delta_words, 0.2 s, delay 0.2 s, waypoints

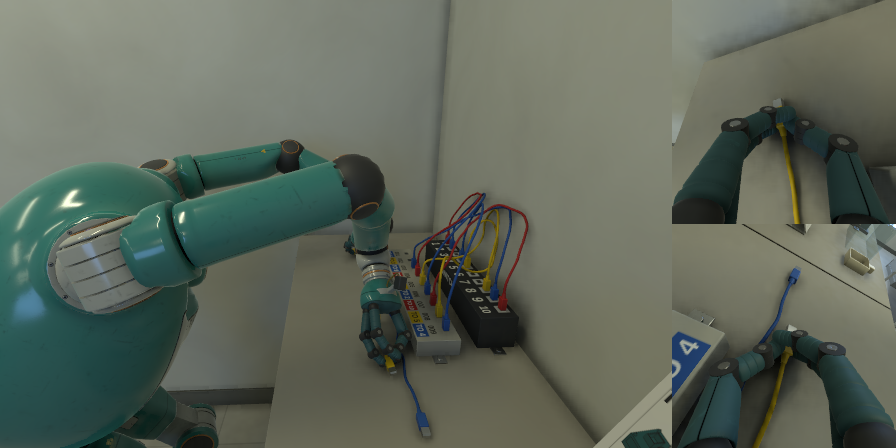R 96 460 566, 10 61 -78, -86 -34 -38, 0, tips 0 -7 142, 12 -4 141, -12 15 146. L 62 460 1064, -18 63 76, 94 33 -4, 0, tips 0 8 143, 12 4 141, -12 -14 148. Base. Camera 479, 0 33 94, 100 1 0

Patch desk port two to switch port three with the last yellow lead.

R up 34 away 7 tipaway 0t500508497i500498499m500482493 L up 34 away 1 tipnear 2 ccw 2 tipright 3t500487494i500502499m500523489 B499500499
